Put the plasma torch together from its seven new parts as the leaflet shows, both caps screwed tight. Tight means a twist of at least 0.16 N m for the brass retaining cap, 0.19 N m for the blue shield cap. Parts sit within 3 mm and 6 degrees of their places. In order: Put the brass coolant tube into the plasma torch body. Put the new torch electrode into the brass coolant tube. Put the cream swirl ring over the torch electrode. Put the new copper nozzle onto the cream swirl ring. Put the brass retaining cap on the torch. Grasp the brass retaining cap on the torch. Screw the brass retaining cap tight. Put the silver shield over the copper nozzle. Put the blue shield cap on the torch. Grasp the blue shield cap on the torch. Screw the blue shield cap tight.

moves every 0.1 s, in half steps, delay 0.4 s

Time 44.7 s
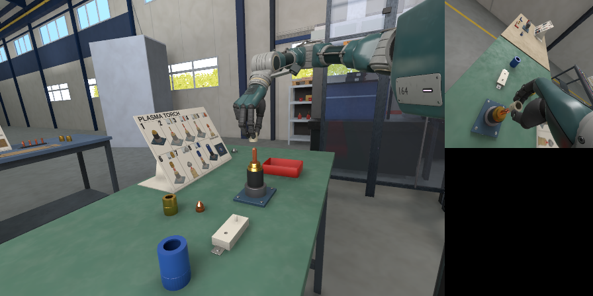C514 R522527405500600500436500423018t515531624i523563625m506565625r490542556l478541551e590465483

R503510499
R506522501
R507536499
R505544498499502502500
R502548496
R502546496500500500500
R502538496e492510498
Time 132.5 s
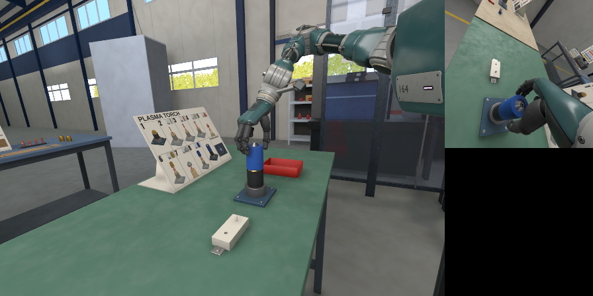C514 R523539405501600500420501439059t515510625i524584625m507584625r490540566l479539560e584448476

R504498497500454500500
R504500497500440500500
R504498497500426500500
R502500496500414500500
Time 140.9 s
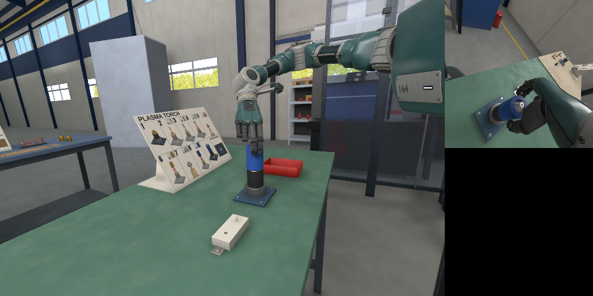C514 R522539406500600501504501400060t515509625i523584625m506584626r490540566l479539560e578467478

R501502498502392501500
R500500500502394501500e450492442
R500500500504410502500
R500500500504432502500t500501500i500498500m500497500
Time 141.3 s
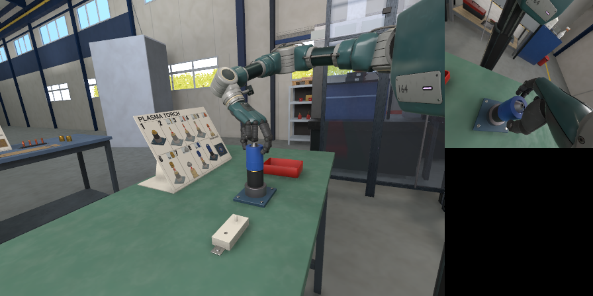C514 R522539406500600499580500440060t515509625i523584625m506584626r490540566l479539560e559470464

R501500498502454501500t500507500i500492500m500495500
R501500498503472499500t500511500i500490500m500495500
Ri500495500m500494500
R501500498502496501500t499498500i500496500m500494500e496494494
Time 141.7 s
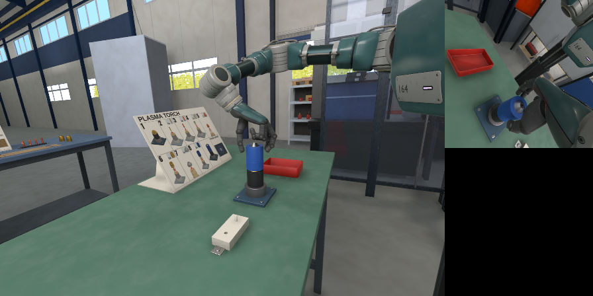C514 R522539406500600499600500501060t515509625i523584625m506584626r490540566l479539560e552469455

Rt500511498i500493499m500494498r500500499l500500499
Rt502528493i499486497m500488496r500500497l501500497
Rt503542486i498480495m500482493
R501498498500508500500t503538488i498482495m500483494r500500497l501501497
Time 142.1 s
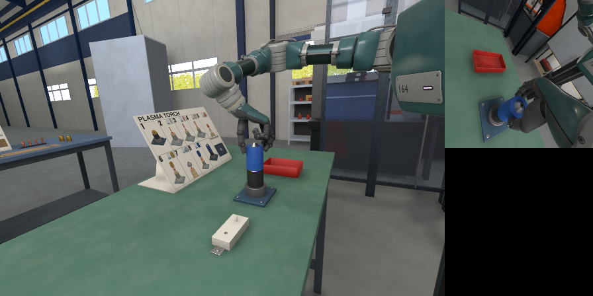C514 R522539406501600500597499524048t516515625i523577626m506578626r490540566l479539560e550469452

R504498497500516500500t502536489i498480495m499482494r500500497l501500497
R504498497502534501500t502532491i498482496m499483495l500500498
R504498497500552500500t502527493i499485497m500486496r500500497l500500498e514502520
R504498497500576500500t502522495i499488498m500489497r500500497l500500498
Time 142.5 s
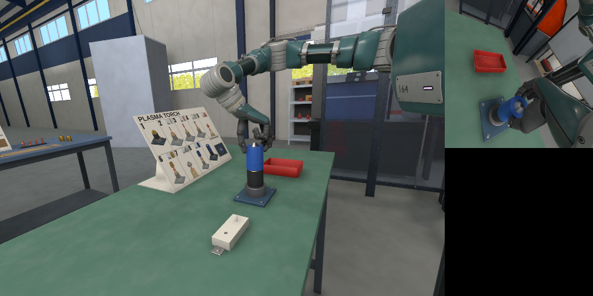C514 R522539406500600500597500525044t516517624i524575625m506576625r490540564l479539557e550468452

R504498497500594500500t502518497i499490499m500491498l500501498
R504500497499604502500t502515498i499492499m500492499r500501497l500501498e553506559
R502500496499608502500t502514498m500493499
R501498498500608500500t502514498l500501499e569498560
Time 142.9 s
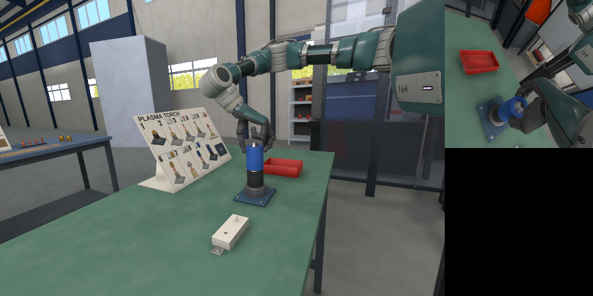C514 R522539406500600500600500501044t515516624i524575625m506576625r490540561l479539554e552468455

R501500498500608500500t502517497i498491498m499492498r499501499l500501499
R501500498501608503500t503520496i498490498m499490497e582488556
R501498498501606503500t503522496i498488498m499489497r499502499
R501498498499596502500t503524495i499486498m500487497e565470532
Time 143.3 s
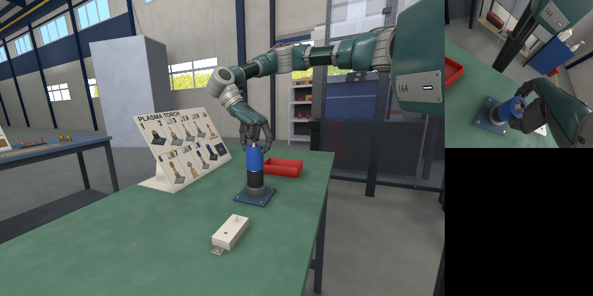C514 R522539406500600501574500433045t515515624i524575626m507577626r490541557l479540552e562470467

R500500500501586503500t503526494i499485497m500487496
R500500500501578503500t503525494
R501500498501566503500t502523495i498486497
R503500499502556501500
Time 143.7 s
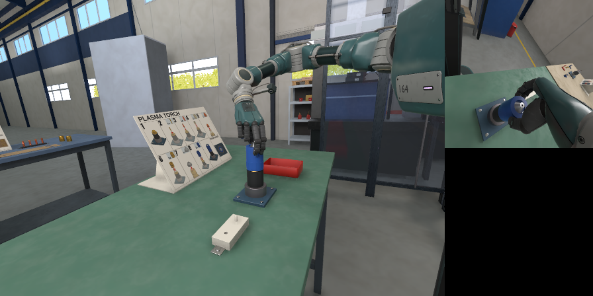C514 R523539405501600501504501400045t515516624i524575625m506577625r490542556l478541551e577467478

R503500499502552501500t502522495m500488497e507470495
R503500499502552501500e512506508
R503500499502558501500t501521496i498487498e510546516
R503498499502566501500m499489497e502566514
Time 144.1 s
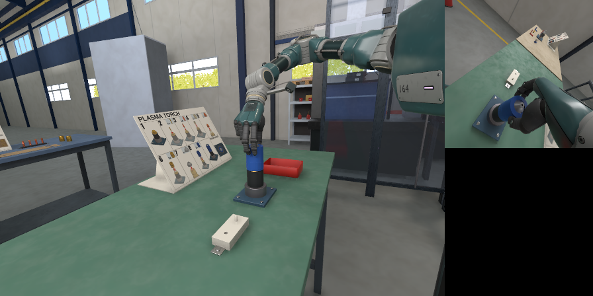C514 R522539405500600500444500417044t516517624i524575626m506577625r489543556l478541551e585456479

R500498500502570501500e493570510
R500498500502582501500e470558497
R500498500502596501500
R500498500502604501500t500519496i498487497
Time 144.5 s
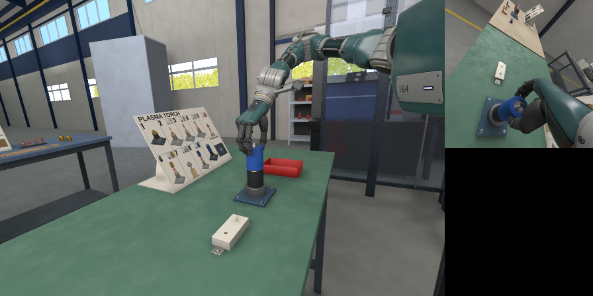C514 R522539405501600499419500441045t516516624i524575626m507577625r489543556l478541551e587460481

R500498500502608501500e401502438
R501498498500608500500e402494428
R501498498500608500500t500523496e412498426
R503498499501608498500t500525495i499487497m500489497e424480423
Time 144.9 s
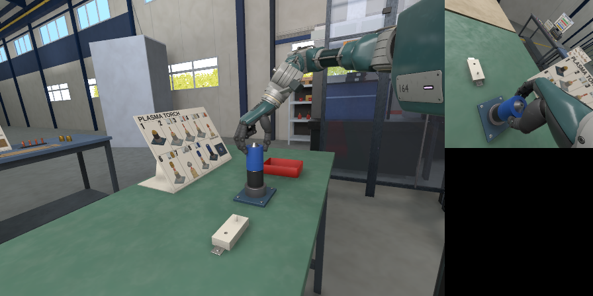C514 R522539405501600499400501498045t517516624i524576626m506577625r489543556l478541551e580471480

R503500499504606497500e433450418
R504498497503590499500e453436428
R504498497500572500500t501522496i499489498m500491498e473446447
R504498500500548500500t501509499i499495499m500496499e486470469
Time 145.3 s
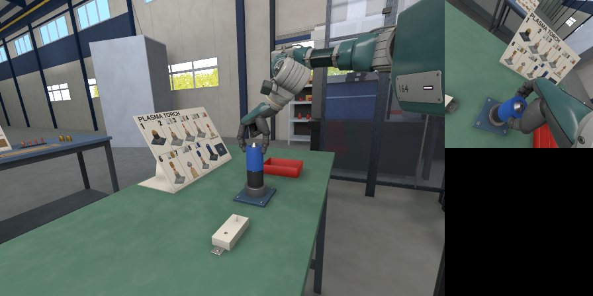C514 R522539405500600499429501570045t517515624i523575625m506576625r489543556l478541551e560472465

R504498497501528498500t501499500i499500500m500499500e492484480
R504500497501508498500t500499500i500501500m500501500e496486489
R504500497500490500500t500498500i500502500m500502500e503480495
R502498496500470500500t500498500i500502500m500502500e507482504
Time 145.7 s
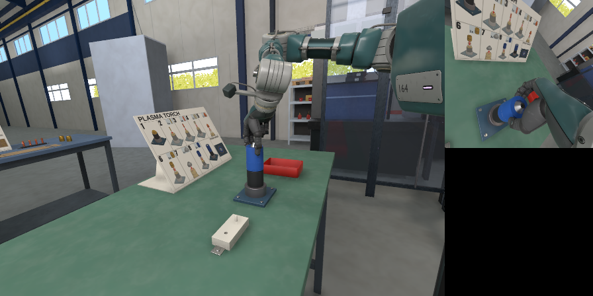C514 R522539406499600500493500600045t515516624i524574625m506576625r489543556l478541551e550460449

R502498496500450500500t500496500i500505500m500504500
R501498498500426500500t499495500i500508500m500506500r500499502l501498503
R501500498500406500500t499497500i500506500r500498506l501498505
R502500496500396500500t499499500i500503500r500499504l500499504
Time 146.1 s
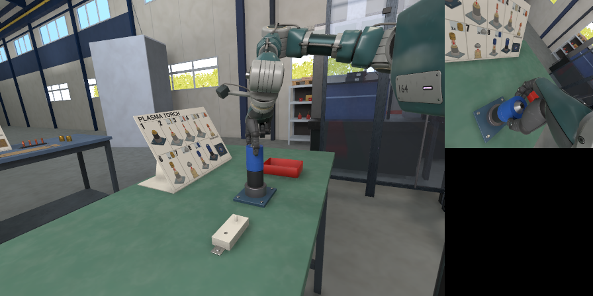C514 R522539406500600500497500600049t516513625i524576625m506578625r489543556l478541551e549457448

R502498496499394502500t499501500r501497504l500500502
R502498496499392502500r501498504l500500502
R504498497502392501500
R504498497502392501500r500500502
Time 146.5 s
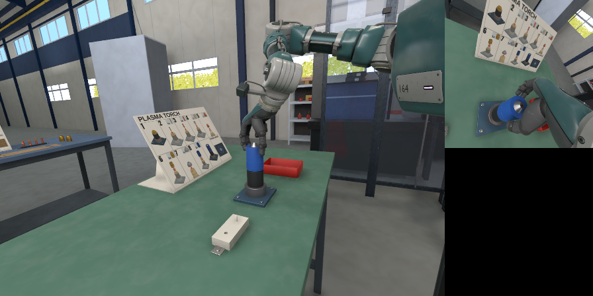C514 R522539406501600500447500585060t516509625i524584625m506583625r490542558l479540553e555454454

R502498496500394500500r500501501l500500502e587496554
R501498498497410501500r499501501
R501498498497430501500e536472509
R501500498498440499500r500500501l501500501
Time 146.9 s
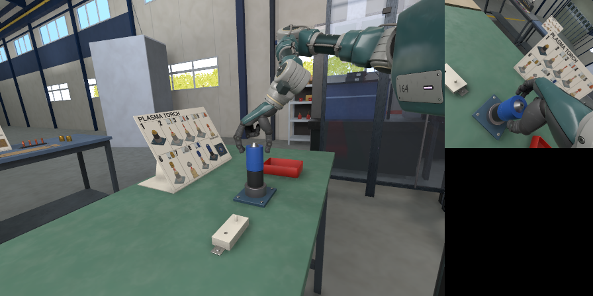C514 R522539406501600501401501512060t515510625i524584625m506584625r491539564l478539557e575455473

R501500498498444499500r500500501e501450480
R501498498500452500500e500472487
R500498500499460502500e504504502
R501500498500462500500e509538522
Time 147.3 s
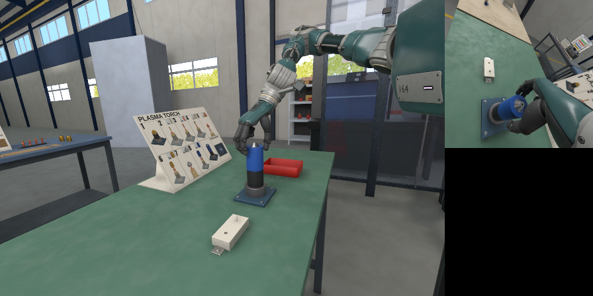C514 R523539405500600501413501451060t515510625i524584625m506584625r490540565l478540559e583448475

R502500496500462500500
R504500497500460500500e510572529
R504498497500452500500e507586528
R504498497500432500500
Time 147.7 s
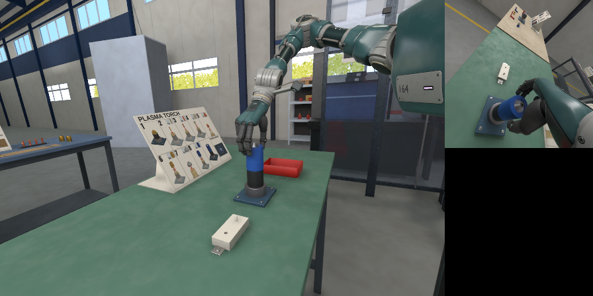C514 R522539405500600500431500427060t515510625i524584625m506584625r490540566l479539559e583445474

R503500499500414500500
R501500498500402500500
R500500496500396500500
R502500496500392500500e422516451
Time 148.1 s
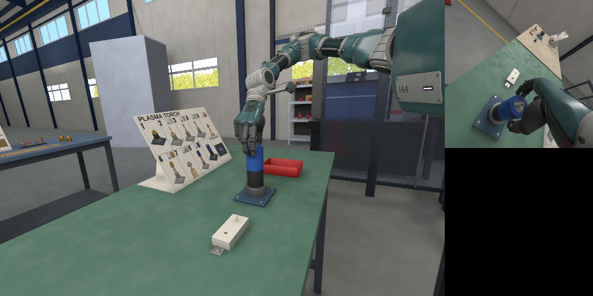C514 R522539406500600501457501410060t515510625i524584625m506584625r490540566l479539559e584459480

R501500498500392500500
R501498498500392500500e425502439
R501500498502392501500
R500502500504392502500e438496436
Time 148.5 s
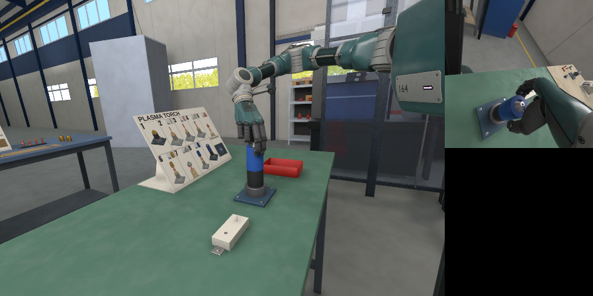C514 R522539406500600500524500403060t515510625i524584625m506584625r490540566l479539559e574470476

R500502500504396500500
R500498500504412500500e463490453
R501500498504432502500t500502500i500497500m500497500
R500500500504456502500t500508500i500491500m500491500
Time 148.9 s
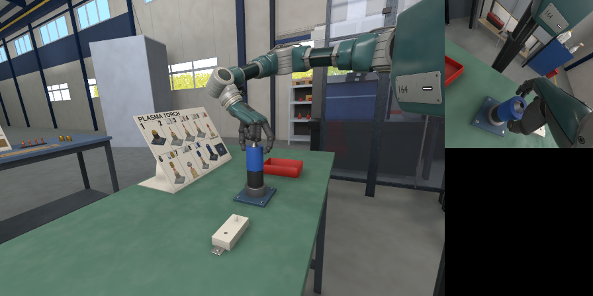C514 R522539406500600499587500450060t515510625i524584625m506584625r490540566l479539559e559471464

R500500500502474501500t500503500i500498500m500498500
Rt501517498i499493499m500493498r500501498l500500499
Rt502530493i498487498m500487496r500500497l500500497
Rt504540487i498480496m499481494
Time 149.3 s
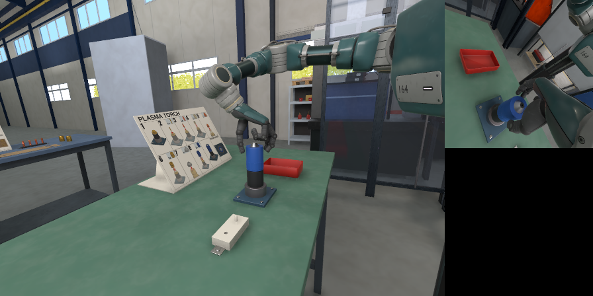C514 R522539406500600499599500513059t515510625i524584625m506584625r490540566l479539559e551470454

Rr500500497
Rt504540487i498480496m500479494r500500497l501501498
R505498498500506500500t503538487i498481496m500480494l501501498
R505498498500518500500t503534490i499483497m500482495r500500497l501501498
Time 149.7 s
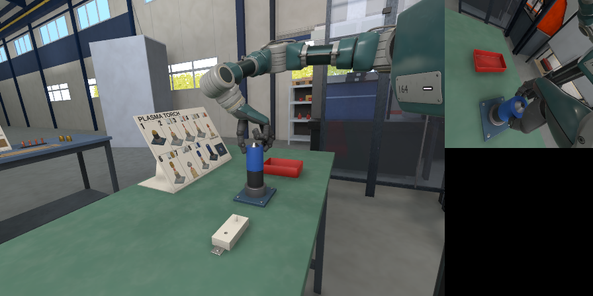C514 R522539406500600500597500524046t515517624i523577625m506578625r490540565l479540558e550470453

R504500497500536500500t502529493i499487498m500486497l500500498e506502510
R504500497502554501500t501523495i499490499m500489498r500501497l500500498
R504500497500578500500t501519496i499493499m500491498l500500498e527506536
R504500497500596500500t501515497i499494499m500492498r500501498l500501498
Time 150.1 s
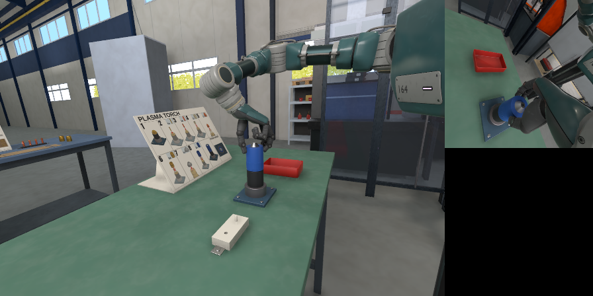C514 R522539406500600500597500523044t515517624i523575625m506577625r490540561l479540555e550470453

R504500497500604500500t501513498i499495499m500494499e551506556
R504500497500606500500t501516497i499494499m500492498r500501499
R502500496499608502500t502524495i499490498m500489497e570496561
R502500496499608502500t503529493i498488497m500486496r499501499
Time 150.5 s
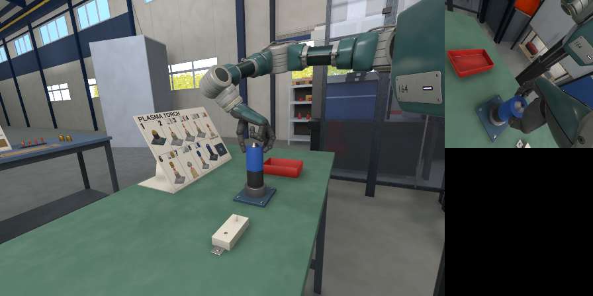C514 R522539406500600500597500475045t515517624i524576625m506577625r490541558l479541552e556471461

R502498496501608503500t503531492i498487497m500485496r499501499e580492555
R501498498501606503500e575482543
R501498498499596502500i499486498r500501499
R499498497499586502500t503529493e548472519
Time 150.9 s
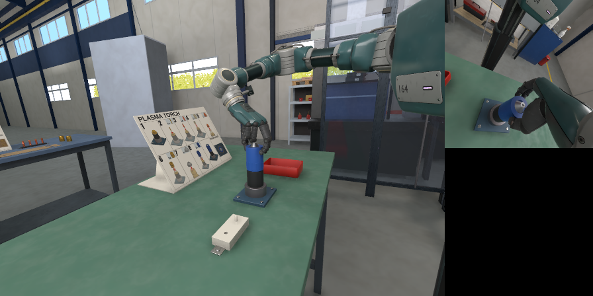C514 R522539406500600501559500419045t515516624i524576625m506577625r490542557l478541551e566470470

R498500499501576503500t503527494i498487498m500486497
R501500498501566503500t503525494i498488498m500487497e521454499
R501500498502558501500t501523495i498489498m500488497e512462497
R501500498500554500500t501521496i498490498e513490504
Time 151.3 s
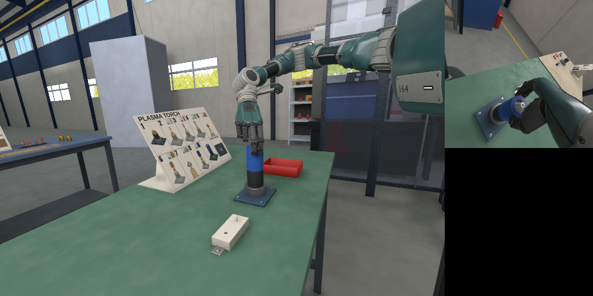C514 R523539405501600501487501401044t515517624i524576625m506577625r490542556l478542551e581467480

R501500498500556500500t501520496m500489497e513524511
R501500498500562500500e509550513
R500498500502566501500t501522495m500488497e505562513
R498498499501566503500t501524495i499488498m500487497
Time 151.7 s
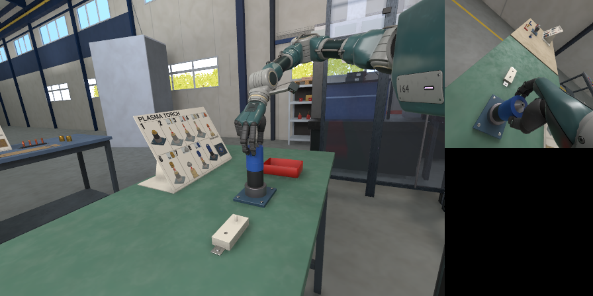C514 R522539405500600500441500420045t516517624i524576625m506577625r490543556l478542551e586458480

R498498499501564503500t501526494i499487498m500486497
R498498499500556500500t500527493i498486497m500486496
R498498499500548500500
R498498499500542500500t500526494i498487498
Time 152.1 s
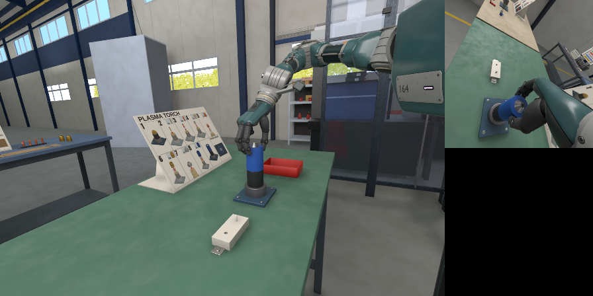C514 R523540405501600500412501453045t516517624i524577625m506578625r490543556l478542551e587467483

R500498500500540500500i498488498
R500498500502540501500
R500498500502540501500t500525494i498489498m500488497
R500498500500540500500t499524495m500489497e463496475
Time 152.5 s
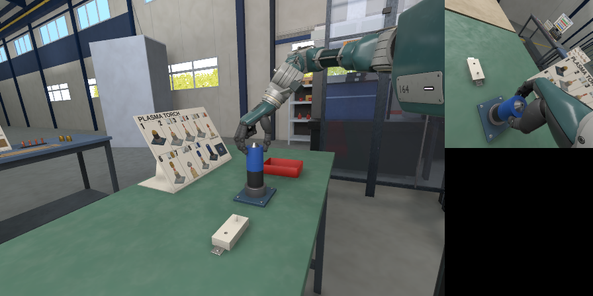C514 R522540405500600500400500492045t516517624i524576625m507577625r490543556l478542551e581471480

R500498500500542500500t500523495i498490498
R500498500501542498500
R500498500501540498500t503522495e463492471
R501498503501540498500i498491499
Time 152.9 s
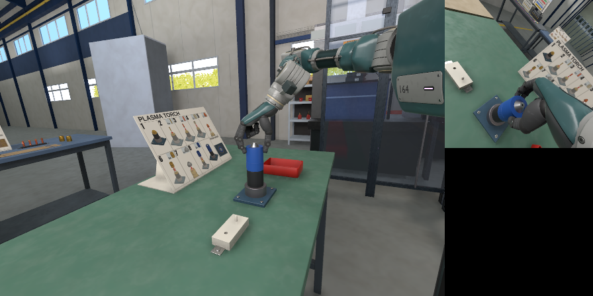C514 R522540405500600500402500522045t516517624i524576625m507577625r490543556l478542551e574472476

R502498501503542499500t506523496
R504498502503534499500t507525495e475498479
R504498502501522498500
R504498502501516498500t508523495i498492498m498489497
